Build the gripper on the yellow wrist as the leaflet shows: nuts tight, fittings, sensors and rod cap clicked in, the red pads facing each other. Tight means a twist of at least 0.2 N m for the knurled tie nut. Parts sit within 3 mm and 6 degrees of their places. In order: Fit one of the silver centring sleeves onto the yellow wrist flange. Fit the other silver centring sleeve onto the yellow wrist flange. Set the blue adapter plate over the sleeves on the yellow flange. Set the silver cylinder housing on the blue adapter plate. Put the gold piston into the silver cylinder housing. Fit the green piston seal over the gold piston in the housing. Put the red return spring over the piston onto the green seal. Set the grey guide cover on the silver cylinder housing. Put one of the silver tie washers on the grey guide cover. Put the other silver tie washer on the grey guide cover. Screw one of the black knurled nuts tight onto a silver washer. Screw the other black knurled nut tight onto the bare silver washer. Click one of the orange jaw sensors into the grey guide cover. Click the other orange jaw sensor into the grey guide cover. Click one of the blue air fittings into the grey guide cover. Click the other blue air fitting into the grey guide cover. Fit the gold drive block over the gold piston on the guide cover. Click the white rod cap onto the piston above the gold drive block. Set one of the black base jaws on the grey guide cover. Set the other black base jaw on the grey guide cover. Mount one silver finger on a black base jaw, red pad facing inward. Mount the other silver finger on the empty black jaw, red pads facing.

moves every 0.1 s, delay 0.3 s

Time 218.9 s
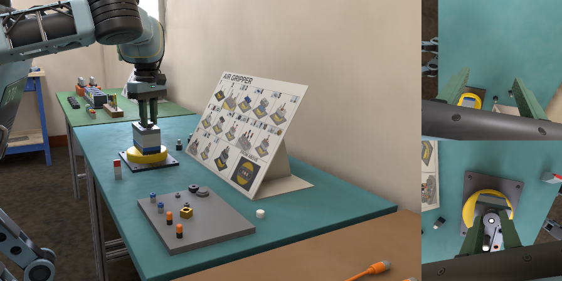C516 R452566515499600499437499422025e453492440 L422524604500600500590500544068e357498631

R501499501500505500500
R501499501500509499500e499496500
R501499501500512499500
R500500501500511500500
R500500501501508500500
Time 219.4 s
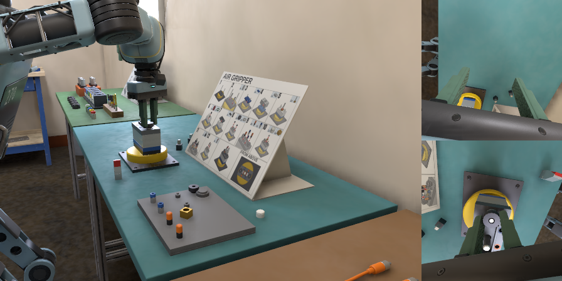C516 R452566515499600499434499425025e453492440 L422524604500600500590500544068e357498631

R501500501501505500500
hold
hold
R501500500500502500500
R501500500500504500500
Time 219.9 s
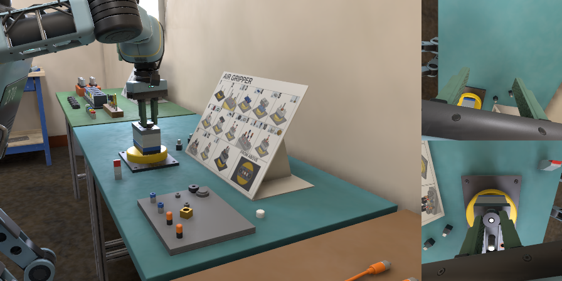C516 R452566515499600500423499436025e453491440 L422524604500600500590500544068e357498631

R501500500500508500500
R501500500500512500500e498493503
R501500501500511499500
R500500501500508499500
R500499501500505500500
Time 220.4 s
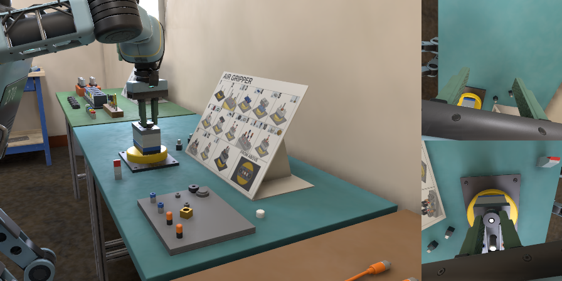C516 R452566515499600500419499442025e453491440 L422524604500600500590500544068e357498631

hold
hold
R500499500500500500515
R500499500500500500508
R500500500
